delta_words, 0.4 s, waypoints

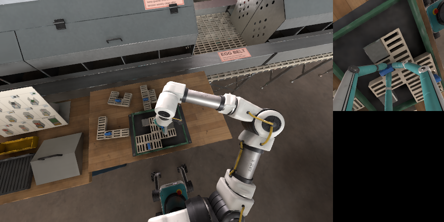R -25 675 153, -8 100 -5, -72 -10 -69, 14, tips 0 -11 201, 13 8 200, -12 7 201. Base. Camera 717, 0 93 36, 100 0 0

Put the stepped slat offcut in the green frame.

R down 4 open 1t500499500i501500500m499500500
